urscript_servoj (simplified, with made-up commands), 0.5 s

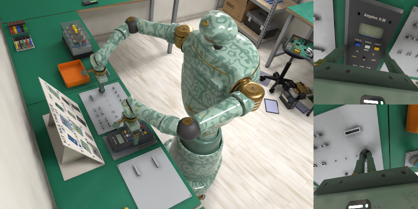R joints 87 63 -95 91 110 -89 59, 499 -396 843, 0 0 -100, -6 -100 0, 9. L joints 93 4 -100 75 114 -93 97, 504 -23 857, 0 0 -100, -4 -100 0, 110. Torso joints 290. Base. Camera 880 688 1953, -40 -55 -73, -85 52 8
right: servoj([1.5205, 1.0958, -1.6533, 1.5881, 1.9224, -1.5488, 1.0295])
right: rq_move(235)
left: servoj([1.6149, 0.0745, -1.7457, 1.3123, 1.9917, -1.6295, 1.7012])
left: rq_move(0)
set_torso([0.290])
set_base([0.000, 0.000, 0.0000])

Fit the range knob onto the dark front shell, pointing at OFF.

right: servoj([1.6001, 1.0271, -1.5944, 1.7496, 2.0143, -1.7465, 0.7492])
right: rq_move(255)
left: servoj([1.7181, 0.2840, -1.7267, 1.5360, 2.0794, -1.6920, 1.7263])
